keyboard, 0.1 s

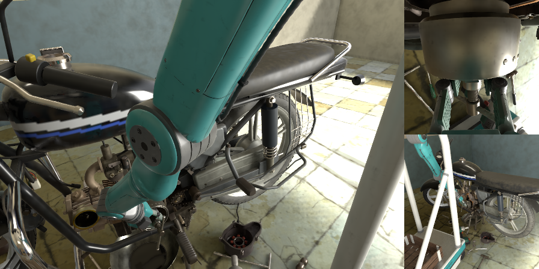R -198 660 582, 27 84 47, 76 -49 43, 29. Camera 1039, -3 49 87, 100 5 0

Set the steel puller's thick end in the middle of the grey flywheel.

> k1 j1 x29
